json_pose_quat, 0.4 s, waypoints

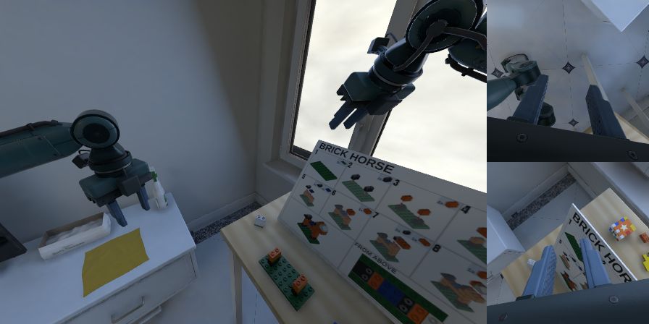R 525 -219 343, 58 12 -81, 20 -98 -1, 30. L 396 282 153, 0 0 -100, 90 -43 0, 46. Base. Camera 120 4 449, 88 4 -48, 4 -100 0
{"right": {"position": [0.525, -0.219, 0.343], "rotation": [0.033, -0.946, -0.092, -0.308], "gripper": 0.030}, "left": {"position": [0.396, 0.282, 0.153], "rotation": [0.001, -0.846, -0.533, 0.001], "gripper": 0.046}, "base": [0.000, 0.000, 0.000]}

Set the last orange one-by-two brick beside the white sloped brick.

{"right": {"position": [0.536, -0.339, 0.344], "rotation": [0.087, -0.905, -0.228, -0.349]}}
